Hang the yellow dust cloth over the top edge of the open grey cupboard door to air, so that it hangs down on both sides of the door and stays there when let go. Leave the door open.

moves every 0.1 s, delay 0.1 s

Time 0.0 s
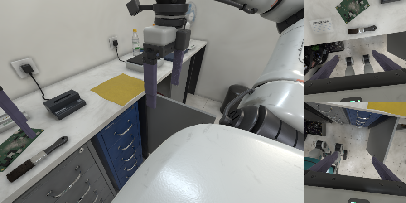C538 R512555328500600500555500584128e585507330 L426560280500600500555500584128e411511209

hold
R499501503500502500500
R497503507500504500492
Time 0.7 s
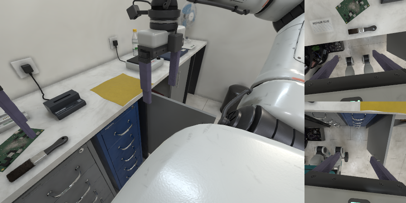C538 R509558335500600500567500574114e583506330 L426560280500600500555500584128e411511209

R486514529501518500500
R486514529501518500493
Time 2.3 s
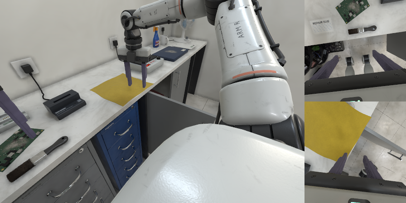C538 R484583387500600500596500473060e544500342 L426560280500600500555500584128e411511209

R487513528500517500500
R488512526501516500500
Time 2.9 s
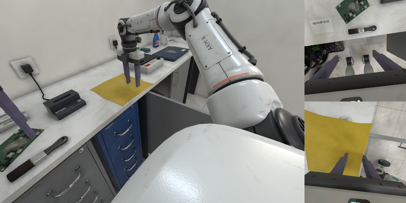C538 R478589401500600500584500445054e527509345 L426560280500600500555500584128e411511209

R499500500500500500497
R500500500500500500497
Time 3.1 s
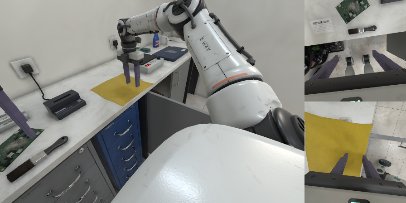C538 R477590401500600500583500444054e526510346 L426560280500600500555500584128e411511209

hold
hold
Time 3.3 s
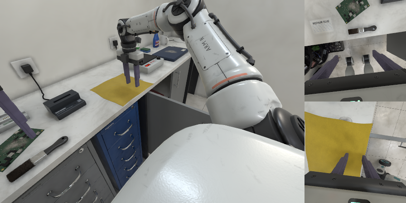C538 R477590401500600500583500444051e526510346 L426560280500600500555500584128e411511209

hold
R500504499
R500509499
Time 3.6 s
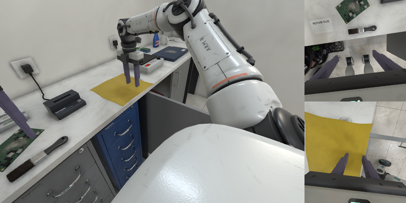C538 R477590401500600500583500444051e526510346 L426560280500600500555500584128e411511209

R500514498
R499516498500499500500
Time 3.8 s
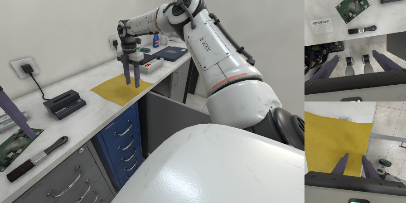C538 R477591401500600500583500444051e526510346 L426560280500600500555500584128e411511209

R499517498
R499517498
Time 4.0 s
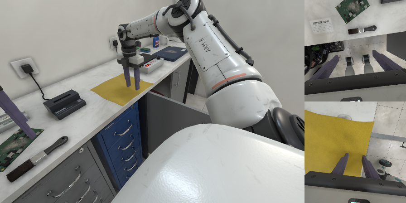C538 R477595400500600500583500445051e526511346 L426560280500600500555500584128e411511209

R500515498
R499511499
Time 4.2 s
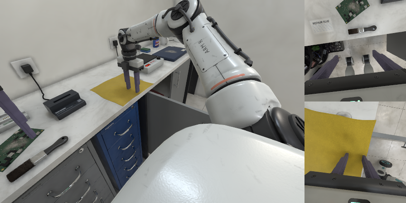C538 R477599400500600500584500445051e526512347 L426560280500600500555500584128e411511209

R500507499
hold
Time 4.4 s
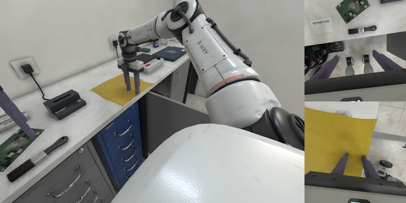C538 R477600400500600500584500445051e526513347 L426560281500600500555500584128e411511210

R500507499
hold
R500507499500500500490
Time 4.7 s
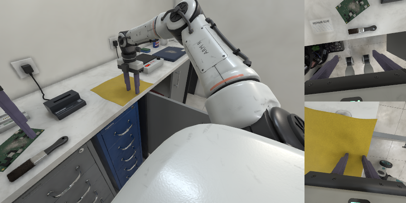C538 R477600400500600500584500445051e526513347 L426560281500600500555500584128e411511209

R500505499
R499504500499500501490
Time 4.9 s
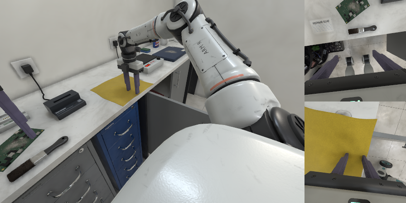C538 R477600400501600501584500445051e526513347 L426560280500600500555500584128e411511209

hold
R499504501500500500490
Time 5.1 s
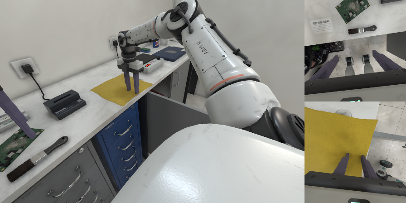C538 R476600400500600500584500445041e526513347 L426560280500600500555500584128e411511209

R499504501500500500490
R499504501500500500490
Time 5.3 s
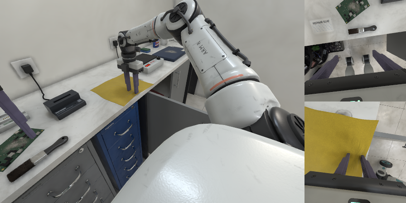C538 R476600400500600500584500445039e525513347 L426560280500600500555500584128e411511209

R499504501500500500490
R499504501500500500490
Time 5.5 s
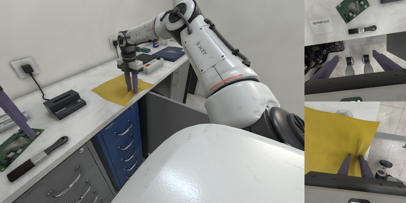C538 R476600400500600500584500445022e525513347 L426560280500600500555500584128e411511209

R499504501500500500490
R498504501500500500490
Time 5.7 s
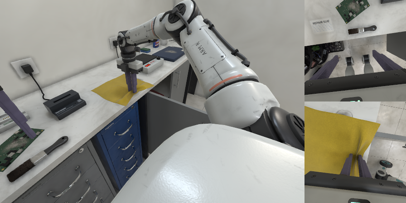C538 R476600400500600500584500445013e525513347 L426560280500600500555500584128e411511209

R499504500500500500494
R499504500500500501494
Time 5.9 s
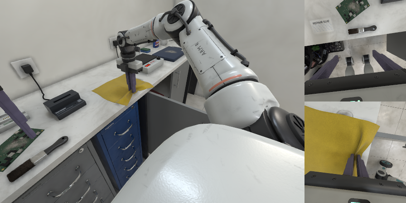C538 R476600400501600500584499445004e524514347 L426560280500600500555500584128e411511209

hold
hold
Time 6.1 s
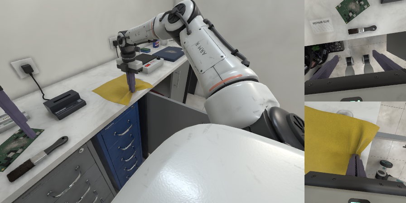C538 R476600400500600500584500445002e524513347 L426560280500600500555500584128e411511209

R500496500
R500487500500501500500
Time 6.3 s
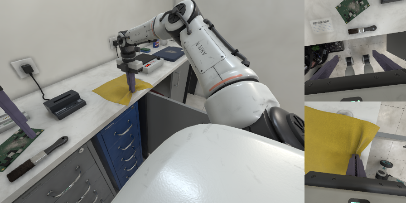C538 R476600400500600500584500445002e525513347 L426560280500600500555500584128e411511209

R499473500501505501500
R499461500501510502500
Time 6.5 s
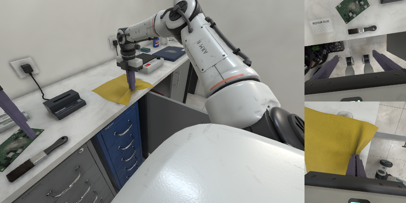C538 R476594400499600501582501442002e526510346 L426560280500600500555500584128e411511209

R500455500502514503500
R500453500502517503500
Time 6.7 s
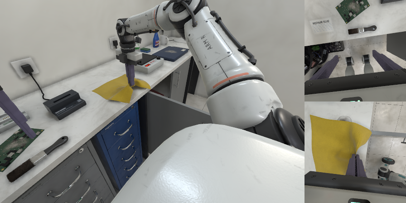C538 R475587400498600501577503437002e527508345 L426560280500600500555500584128e411511209

R500453499502518503500e510483492
R500453500503518503500e510485493
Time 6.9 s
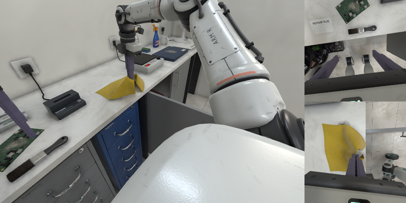C538 R475574400495600504565507425002e530502342 L426560280500600500555500584128e411511209

R500453500503517503500e508488494
R500453500503517503500e504488493
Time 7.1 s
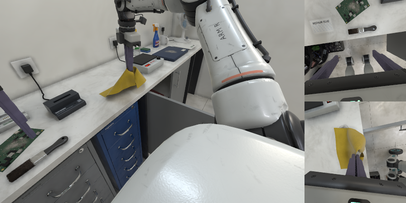C538 R475566400494600507557509418002e531500341 L426560280500600500555500584128e411511209

R500457500503517502500e501490493
R500462500503515502500e498491494
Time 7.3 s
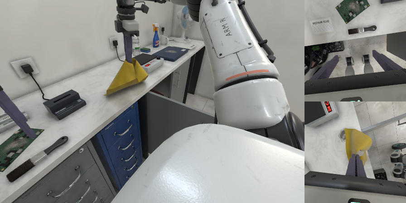C538 R475556400493599510546512412002e532498340 L426560280500600500555500584128e411511209

R500472501502511501500
R500481501501507501500
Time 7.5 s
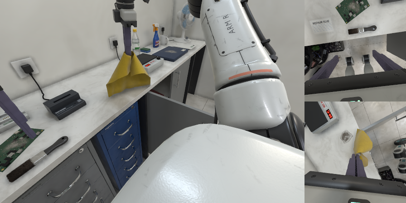C538 R475548400492599513536515408002e532496339 L426560280500600500555500584128e411511209

R500492500
hold
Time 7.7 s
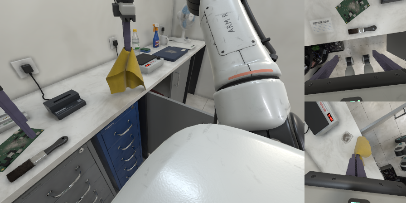C538 R476544400492599514532516406002e531494337 L426560280500600500555500584128e411511209

hold
R500500500
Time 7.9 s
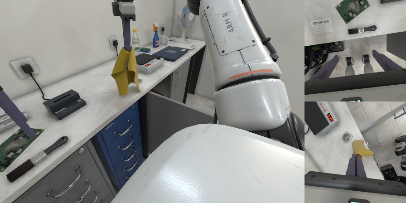C538 R476544400492599514532515406002e531494337 L426560280500600500555500584128e411511209

hold
hold
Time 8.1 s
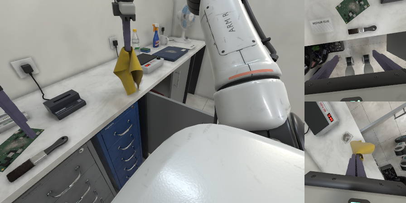C538 R476544400492599514532515406002e531494337 L426560280500600500555500584128e411511209

hold
R505501497500503499500
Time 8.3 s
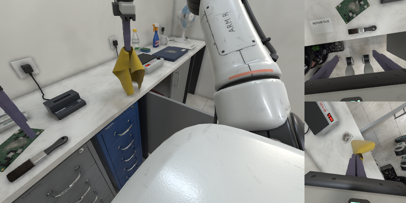C538 R476544400492599514532515406002e531494337 L426560280500600500555500584128e411511209

R511502493499506499500
R520503489497509499500
